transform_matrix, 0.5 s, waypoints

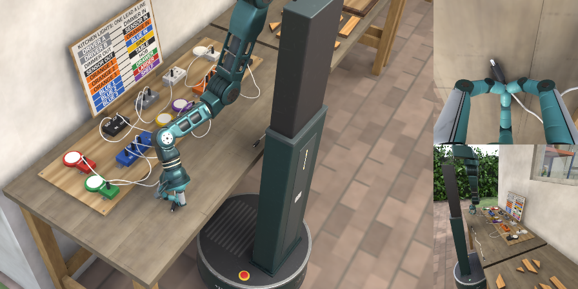R 90 399 0, 0 0 -100, 91 -41 0, 3, tips 0 -10 137, 9 5 138, -8 5 138. Base. Camera -654 1168 1346, 42 -56 -71, -80 -60 1
matrix: 0.413 0.911 0.002 0.090 0.911 -0.413 -0.001 0.399 0.000 0.002 -1.000 0.000; gripper: 0.003; thumb: 0.000 -0.010 0.137; index: 0.009 0.005 0.138; middle: -0.008 0.005 0.138
base: 0.000 0.000 0.000

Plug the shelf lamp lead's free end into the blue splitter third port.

matrix: 0.413 0.911 0.002 0.090 0.911 -0.413 -0.002 0.399 -0.001 0.003 -1.000 0.008; gripper: 0.000; thumb: 0.000 0.003 0.129; index: -0.006 -0.004 0.125; middle: 0.008 -0.004 0.125
